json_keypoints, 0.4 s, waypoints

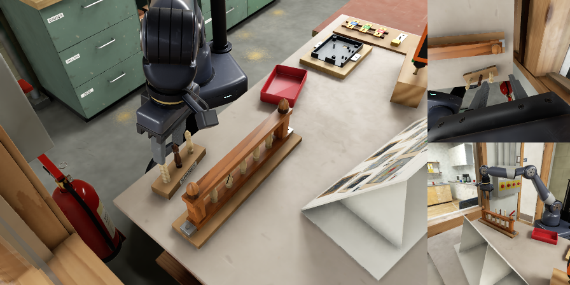R 601 -184 1115, -9 -15 -98, 65 -76 6, 46. Camera 1033 -223 1561, -67 19 -72, 34 94 -7
{"arm": {"points": [611.3, -165.5, 1233.4, 579.2, -158.9, 1113.4, 622.3, -208.7, 1117.2]}}

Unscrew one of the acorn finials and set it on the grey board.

{"arm": {"points": [638.2, -166.7, 1227.6, 630.8, -136.1, 1107.2, 646.6, -200.2, 1108.0]}}
